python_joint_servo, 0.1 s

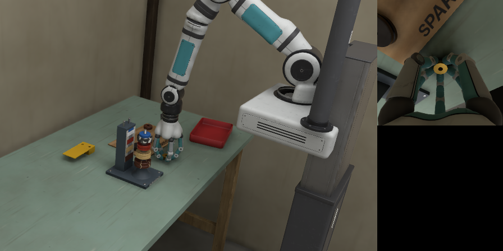R joints -13 49 118 0 12 -159, 467 97 16, 0 0 -100, -99 13 0, 27, tips 0 -20 146, 20 -6 146, 13 18 147, -12 18 146, -20 -6 146. Torso joints 788. Camera -269 1315 789, 43 -80 -41, -85 -52 12
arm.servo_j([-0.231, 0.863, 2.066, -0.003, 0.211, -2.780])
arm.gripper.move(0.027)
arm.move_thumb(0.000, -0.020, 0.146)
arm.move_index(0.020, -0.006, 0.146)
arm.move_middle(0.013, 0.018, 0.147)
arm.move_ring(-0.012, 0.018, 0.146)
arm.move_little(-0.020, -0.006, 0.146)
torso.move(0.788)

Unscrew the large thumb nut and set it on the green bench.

arm.servo_j([-0.231, 0.864, 2.063, -0.007, 0.214, -2.763])
arm.gripper.move(0.013)
arm.move_index(0.019, -0.006, 0.146)
arm.move_middle(0.011, 0.017, 0.146)
arm.move_ring(-0.011, 0.017, 0.146)
arm.move_little(-0.019, -0.005, 0.146)
